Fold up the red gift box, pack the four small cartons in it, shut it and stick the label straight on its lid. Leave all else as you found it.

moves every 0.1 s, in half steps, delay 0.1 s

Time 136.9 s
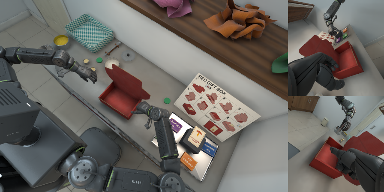C565 R513702317494600506428491569000t554536597i516541597m504541590r491526573l481528559e536649228 L434696364513599497404514523036t513485604i518437605m503436606r490436602l477434592e332652368

Rt455441513i499556519r499560546l497554538
Rt471469501i501532501m500534506l495554518
Rt488486497i501513497m500516500l500538498
Rt495495498i501505498m500509499r500511498
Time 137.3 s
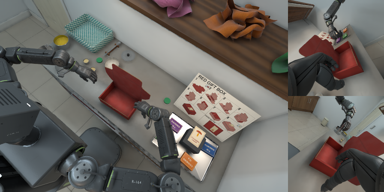C565 R513702317494600506428491569081t515491604i517587605m504587606r490584604l475584588e536649228 L434696364513599497404514523036t513485604i518437605m503436606r490436602l477434592e332652368

Rl501506497
hold
Rl500502499 B498497501
Rt500499500 B494487504
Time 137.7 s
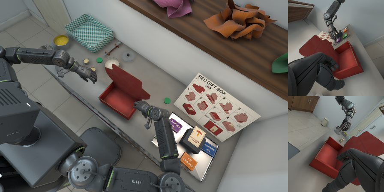C565 R513702317494600506428491568081t513490603i518586605m504589605r490590602l476587586e536649227 L434696364513599497404514523036t513485604i518437605m503436606r490436602l477434592e332652367

L498498497 B488473508
B482460511
R506500488 B478451513
B477447514
